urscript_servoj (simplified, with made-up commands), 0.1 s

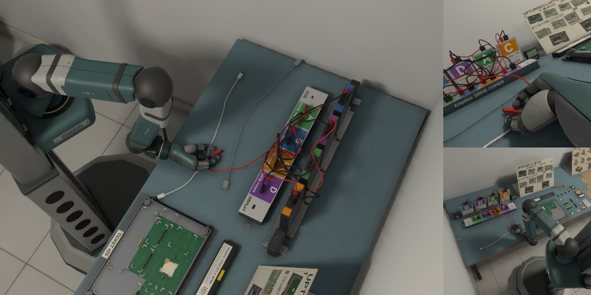R joints 49 76 130 -99 74, 377 -312 11, 90 -17 -39, -16 -99 4, 10, tips 16 29 124, 15 64 125, 6 44 75. Torso joints 681. Base. Camera 87 -951 1431, 20 40 -89, 82 -57 -7
servoj([0.8596, 1.3253, 2.2626, -1.7251, 1.2834])
rq_move(228)
set_thumb([0.016, 0.029, 0.124])
set_index([0.015, 0.064, 0.125])
set_middle([0.006, 0.044, 0.075])
set_torso([0.681])
set_base([0.000, 0.000, 0.0000])

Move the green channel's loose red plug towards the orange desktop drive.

servoj([0.8590, 1.3247, 2.2593, -1.7214, 1.2846])
rq_move(229)
set_thumb([0.015, 0.029, 0.125])
set_index([0.016, 0.064, 0.125])
set_middle([0.005, 0.044, 0.075])
